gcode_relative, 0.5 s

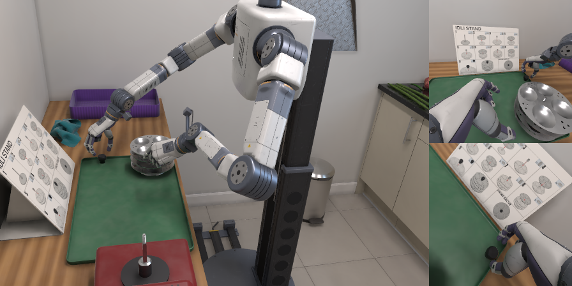R 604 -222 61, 0 0 -100, 94 35 0, 46, tips 15 16 124, 24 77 125, 6 77 125, -10 40 66, -22 39 60. L 386 -7 147, 7 -64 -77, -99 -11 0, 61, tips 15 5 124, 15 -98 125, 6 -44 74, -10 -41 66, -22 -39 60. Base. Camera 466 1201 862, -20 -86 -48, -98 19 6

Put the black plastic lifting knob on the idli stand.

T1 G91 G1 X0.4 Y0.2 Z-21.9 A0.0 B0.0 C0.0 S46.4
T2 G91 G1 X0.0 Y0.0 Z0.0 A0.0 B0.0 C0.0 S61.0
